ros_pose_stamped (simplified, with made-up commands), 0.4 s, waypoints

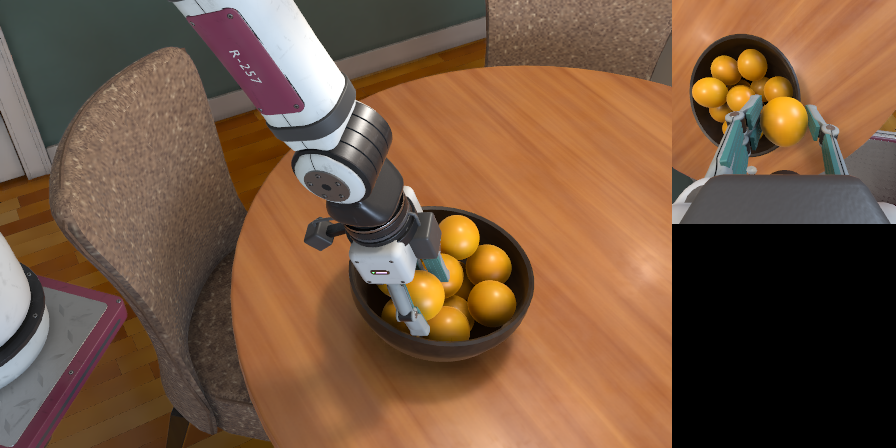R 506 -449 159, 22 -31 -93, -98 -8 -20, 54. Camera 4 -506 775, 67 21 -71, 30 -95 0
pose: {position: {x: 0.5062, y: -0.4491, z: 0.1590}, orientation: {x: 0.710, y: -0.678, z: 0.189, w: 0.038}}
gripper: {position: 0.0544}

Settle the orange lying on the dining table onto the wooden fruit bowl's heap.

pose: {position: {x: 0.6182, y: -0.5051, z: 0.1746}, orientation: {x: 0.523, y: -0.824, z: 0.217, w: 0.008}}
gripper: {position: 0.0520}
